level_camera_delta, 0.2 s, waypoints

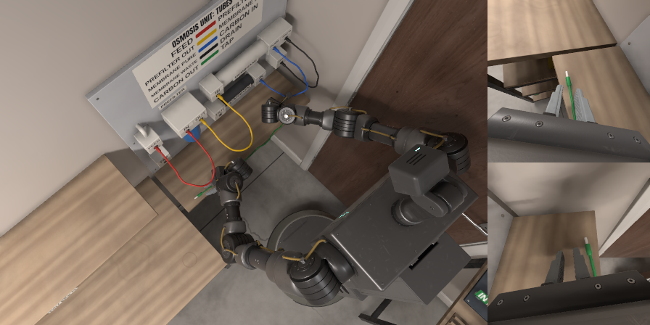R 195 1426 740, 39 73 56, 82 0 -57, 18. L -142 1409 339, -65 73 -20, -29 0 96, 23. Base. Camera 2321, 1 95 31, 100 -1 0

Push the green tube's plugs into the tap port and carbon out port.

R508500491500500500497 L492507498 B500500500
